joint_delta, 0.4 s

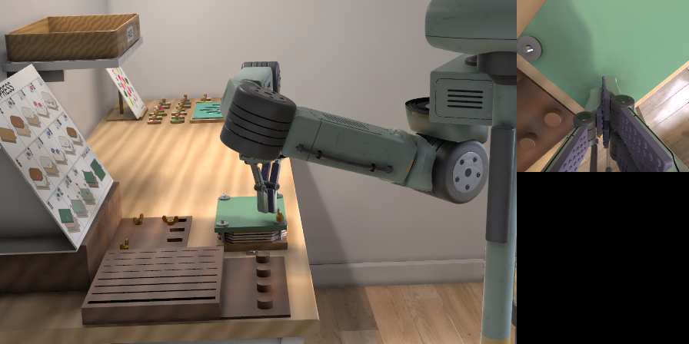R joints -58 108 78 126 69 89 -52, 592 -53 80, 0 0 -100, -30 -95 0, 0. Torso joints 591. Base. Camera -134 1379 587, 44 -86 -27, -89 -45 -3

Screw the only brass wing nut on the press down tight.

R481491456587481503325500 T499 B500500500
